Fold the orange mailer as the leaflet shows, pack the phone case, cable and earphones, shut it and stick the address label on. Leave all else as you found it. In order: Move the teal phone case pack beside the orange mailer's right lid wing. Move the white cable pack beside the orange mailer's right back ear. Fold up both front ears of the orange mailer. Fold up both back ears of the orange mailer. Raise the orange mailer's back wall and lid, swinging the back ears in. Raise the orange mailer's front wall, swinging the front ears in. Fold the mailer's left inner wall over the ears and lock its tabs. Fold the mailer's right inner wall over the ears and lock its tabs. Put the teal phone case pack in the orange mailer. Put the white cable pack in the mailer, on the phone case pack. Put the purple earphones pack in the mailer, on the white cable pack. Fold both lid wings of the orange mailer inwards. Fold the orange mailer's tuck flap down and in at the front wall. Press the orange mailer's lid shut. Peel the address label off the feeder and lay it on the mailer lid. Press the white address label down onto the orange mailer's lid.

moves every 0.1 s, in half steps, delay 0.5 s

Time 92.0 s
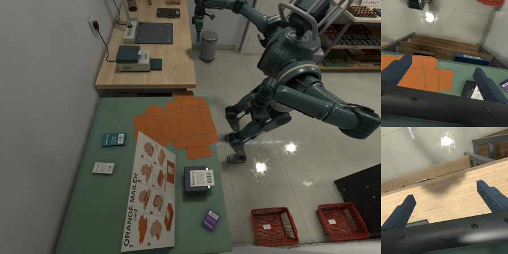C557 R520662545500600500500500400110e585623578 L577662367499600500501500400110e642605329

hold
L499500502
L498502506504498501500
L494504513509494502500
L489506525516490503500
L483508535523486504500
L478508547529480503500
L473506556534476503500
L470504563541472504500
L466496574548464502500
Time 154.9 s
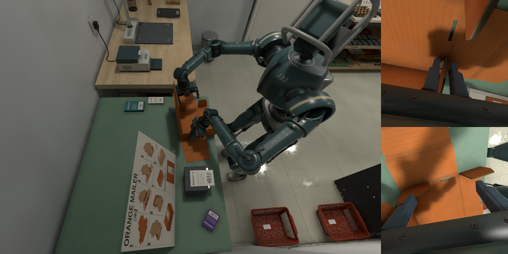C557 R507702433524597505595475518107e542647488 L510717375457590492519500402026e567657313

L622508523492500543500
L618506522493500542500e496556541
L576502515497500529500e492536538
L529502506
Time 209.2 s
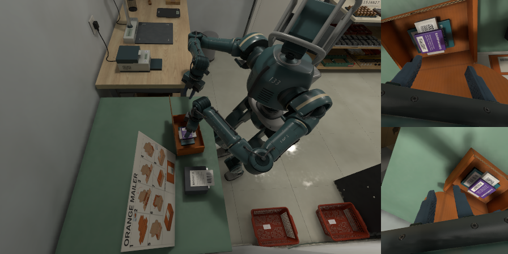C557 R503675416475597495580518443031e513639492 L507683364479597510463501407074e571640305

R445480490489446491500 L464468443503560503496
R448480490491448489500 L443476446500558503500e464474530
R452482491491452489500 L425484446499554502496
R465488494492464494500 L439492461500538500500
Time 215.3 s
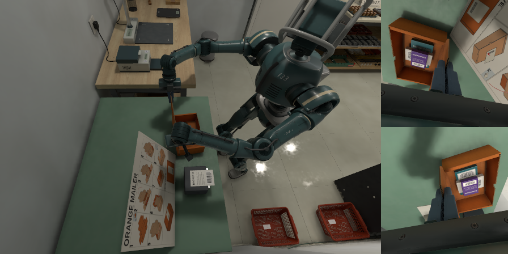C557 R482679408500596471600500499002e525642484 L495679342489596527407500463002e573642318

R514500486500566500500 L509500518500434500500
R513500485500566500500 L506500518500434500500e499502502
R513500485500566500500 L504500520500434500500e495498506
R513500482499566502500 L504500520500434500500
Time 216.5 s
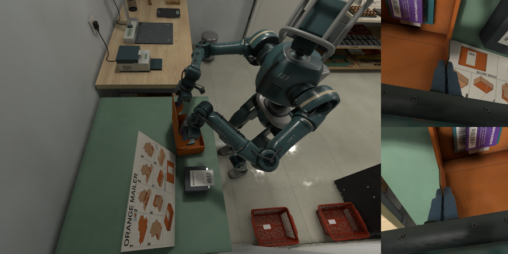C557 R491679402463593494513499401002e525644478 L501679351464593492524500403002e579651314

R539548504491498560500e515550489 L536548510488502561500e578558488
R531550503493496560500e516546482 L529550506485504558500e572554496
R526550504498494558500e517546477 L523550504482508555500e566550503
R520544501500494550500e517540477 L517544504482508545500e549542510
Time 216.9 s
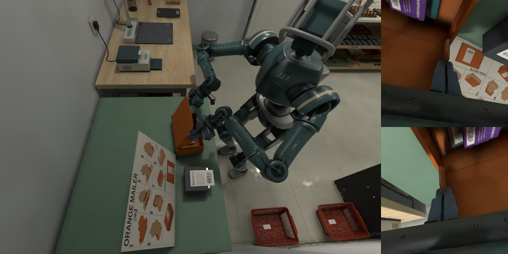C557 R501686403428569490509495401002e527652483 L510686353430569483528505404002e595663305

R513534500500494537530 L512532505487504534530e529530512
R507520498502496520500 L505518504492502519500
L500508503495502506500
hold
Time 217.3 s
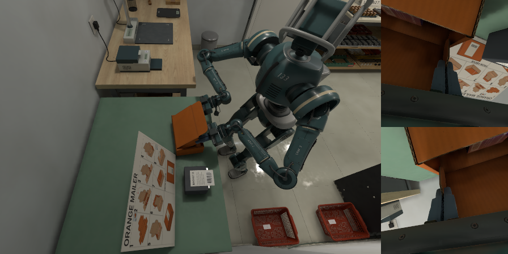C557 R507696405406532485514494401002e530662481 L517696354407531480523506403002e611674304

hold
L500502500
R502498501 L501500498500500497500
R518484507505500485500 L525478498501500477500
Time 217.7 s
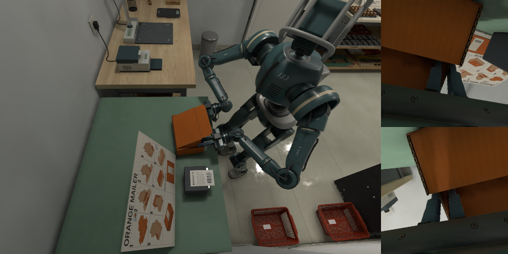C557 R509700405403515483517496402024e532666478 L518700355403514481520504402020e615678305

R540464515510498467492 L554450499501504453512
R543462521506492456500 L556436511488514443500
R530476520499488452492e495466556 L535438524473526445500e454428474
R511490518489488451492e500464568 L515440531466534450500e433426490
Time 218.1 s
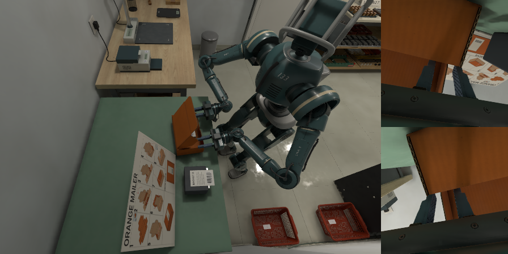C557 R509700405403515483517497401032e532666478 L518700355403516481520503402032e615678305

R504498514484488454492e508466577 L507440532462536455500
R501504514479486456493e518466584 L506438534461536456500
R497506513478486458495 L504440535461536456500
R494506513478486455497 L499438541461540459500
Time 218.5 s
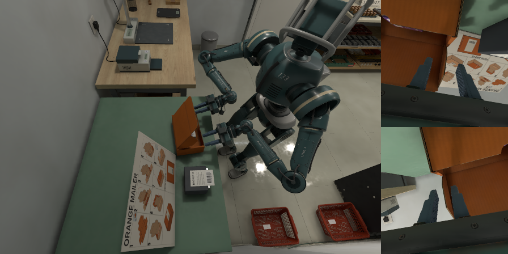C557 R516694408412543479521495402020e531660486 L528689357413547486510490401044e611666298

R494506513478486455497 L497438547461542462500
R494506513478486458500 L489438559462546468500
R494508510478484458500 L482438571462550473500
R492510506478484455500 L474438577463554479500e431420572
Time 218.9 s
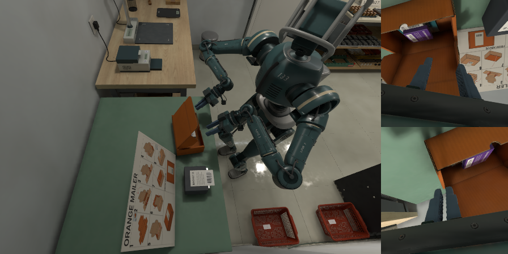C557 R517694411433565464525474407003e534653504 L529675364429570491477465409044e594651300

R487510502478486455500 L468442581466556481500
R472516484480490465500 L450462581468556486500e454424579
R456520462487492476500 L430488577469554490500
R465518465493494486500 L442502550478536495500
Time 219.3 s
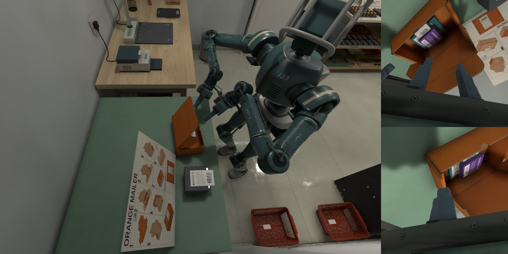C557 R515696414460575448523453415000e541646518 L527662376445583491440453435044e577637312

L473504519491516498500
hold
R503498500
L500502500
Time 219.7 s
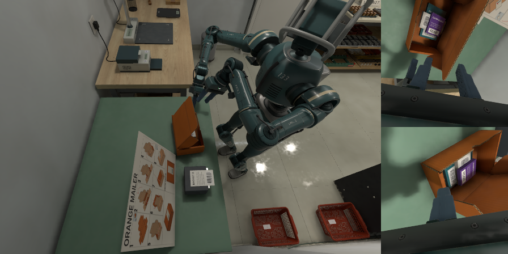C557 R509698411484574435515437424000e540644517 L516654393451587491417450477044e566621329

hold
L500502500
L500502500
hold
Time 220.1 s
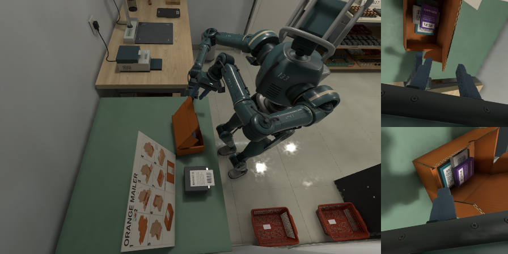C557 R507699409486574434514436425000e539645515 L513654396451587491415450485044e565621332

hold
R496514502500502500500 L480526499501500498468
R495528503 L461552496
R496538499e498508496 L461554496500502497500
R500538494 L476538498500502497471
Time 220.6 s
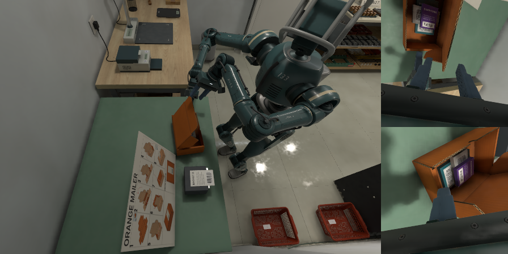C557 R507699409486574434514436425000e539645515 L513654396451587491415450484044e565621332

R503530497 L490518499
L494508498
L496504499
L498506499499500504500
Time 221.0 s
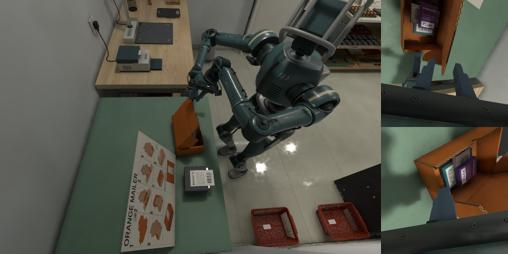C557 R506703409485574434514436425000e538647515 L508661395452587491414451484024e564626333

R503526500 L506512500495500527500
L513520500491500550500
L517524501489502562500
L516526500488502563500
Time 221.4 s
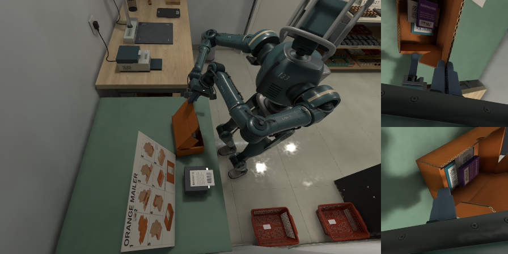C557 R506704409485572433514434426000e538647515 L506664395453588491414452485002e564627333

L513528500488502563500
L511528499487502565500e493530518
L507528498490502565500e490532533
L503526500490500565500
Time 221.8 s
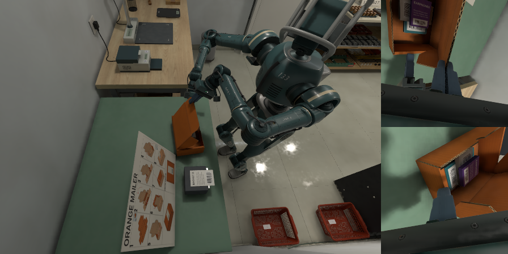C557 R506704409485572432514434426000e539647515 L509666396432573488429431487002e565629330

L498524499488500563500
L496524499488500563500e500568534
L493522499490500565500e513592524
L493522499491500560500e524598515
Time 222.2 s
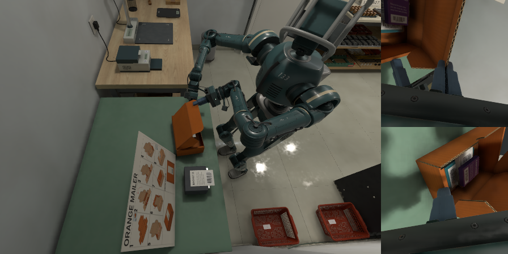C557 R506704408485572432514434426000e538647514 L512671396407532483468405494002e564636334

L496516499492500543500e521568510
L497508500496500523511e513536506
hold
L497504500499500502500
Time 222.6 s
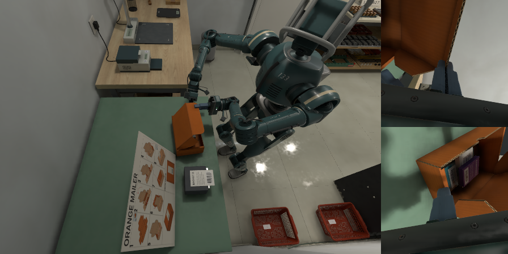C557 R506704408485572432514434426000e538647514 L513676396403484483515401503002e564650341

hold
L496508499501500496511
L496526499505500473500e518522473
L497546500507500451508e533542458
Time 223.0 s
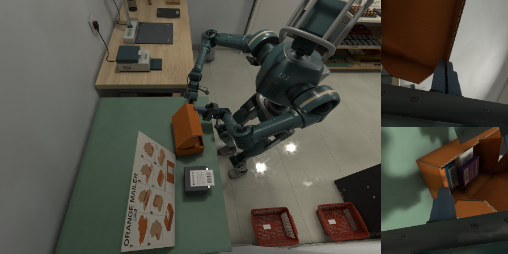C557 R506704408485572432514434426000e538647514 L512678396411458484542409507010e567660343

L501550498509500440500
L506544500511500438503
L510540501511500438500
L513540500510500435500
